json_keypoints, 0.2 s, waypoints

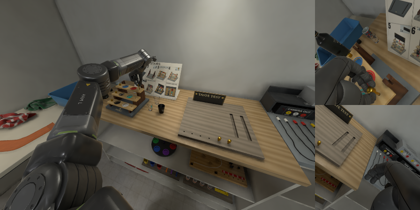R 400 -300 233, 9 2 -100, 96 26 9, 72, tips 15 3 125, 24 90 126, 6 90 125, -10 40 66, -21 39 59. L 561 600 182, 0 0 -100, -8 -100 0, 6, tips 15 -35 125, 24 -56 125, 6 -56 126, -10 -43 56, -22 -41 51. Base. Head 37 34. Camera 85 54 512, 63 50 -59, 60 -80 -3
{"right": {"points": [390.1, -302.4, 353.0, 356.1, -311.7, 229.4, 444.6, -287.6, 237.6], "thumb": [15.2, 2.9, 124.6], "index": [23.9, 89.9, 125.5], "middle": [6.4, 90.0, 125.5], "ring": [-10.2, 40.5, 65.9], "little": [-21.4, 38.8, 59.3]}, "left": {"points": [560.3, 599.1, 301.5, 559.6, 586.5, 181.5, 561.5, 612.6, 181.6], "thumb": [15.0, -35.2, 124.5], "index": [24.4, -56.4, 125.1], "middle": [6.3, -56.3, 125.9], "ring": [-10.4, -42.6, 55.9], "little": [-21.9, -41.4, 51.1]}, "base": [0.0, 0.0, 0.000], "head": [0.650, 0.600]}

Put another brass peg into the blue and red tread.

{"right": {"points": [390.5, -302.4, 353.1, 356.0, -311.2, 229.6, 444.7, -287.8, 237.4], "thumb": [15.3, 2.9, 124.6], "index": [23.8, 90.1, 125.5], "middle": [6.3, 90.2, 125.5], "ring": [-10.3, 40.6, 65.2], "little": [-21.6, 38.7, 58.7]}, "left": {"points": [559.2, 601.1, 297.3, 558.7, 591.6, 177.2, 560.2, 611.5, 177.3], "thumb": [15.0, -45.7, 121.4], "index": [22.6, -50.5, 123.2], "middle": [5.9, -49.3, 122.5], "ring": [-10.7, -42.9, 55.6], "little": [-21.1, -40.6, 51.7]}, "base": [-0.1, 0.1, 0.000]}
